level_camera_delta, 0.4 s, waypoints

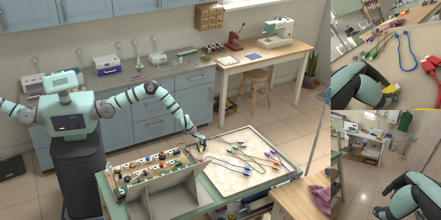R -893 1075 1246, 50 86 7, 15 0 -99, 16, tips 12 20 104, 13 59 105, 6 36 62. L 187 1301 1533, 1 92 -39, -100 2 3, 7, tips 13 -26 105, 13 -53 105, 6 -37 53. Base. Camera 1320, -1 55 84, 100 2 0

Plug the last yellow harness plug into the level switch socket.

R500500500t500500500i499501500m500500500 L500500500500500500508t500507500i500494500m500500502 B500500500
